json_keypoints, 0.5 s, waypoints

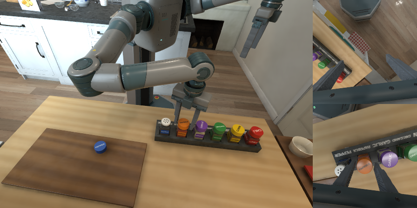R 536 -392 103, 0 0 -100, 98 20 0, 57. L 586 -17 318, 0 0 -100, 0 100 0, 128. Base. Camera 703 -799 593, -45 58 -68, 75 65 5
{"right": {"points": [536.2, -392.0, 223.1, 498.3, -399.9, 103.2, 573.6, -384.3, 103.0]}, "left": {"points": [586.2, -17.1, 438.3, 585.9, 57.1, 318.5, 585.9, -90.9, 318.2]}, "base": [0.0, 0.0, 0.000]}

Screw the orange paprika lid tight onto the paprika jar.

{"right": {"points": [535.8, -392.4, 222.7, 507.8, -395.3, 102.8, 563.6, -389.2, 102.7]}, "left": {"points": [585.9, -17.0, 438.4, 585.7, 57.1, 318.5, 585.8, -90.9, 318.3]}}
